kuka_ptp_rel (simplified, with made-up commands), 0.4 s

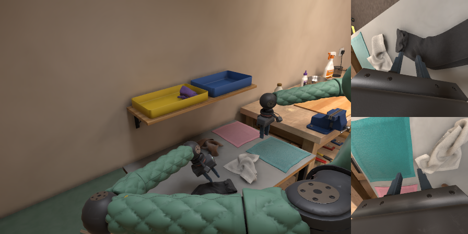R joints 101 70 -109 124 88 -81 49, 620 -362 162, 0 0 -100, -9 100 0, 40. L joints 79 46 -95 117 102 -60 36, 606 45 81, -24 -47 -85, 40 75 -53, 32. Torso joints 654. Camera -49 678 856, 75 -50 -43, -57 -82 -6

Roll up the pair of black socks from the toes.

R: GRIP(40.8)
L: PTP_REL {A1 5.43, A2 -6.21, A3 -4.56, A4 3.17, A5 -11.90, A6 -6.46, A7 14.63}
L: GRIP(36.4)
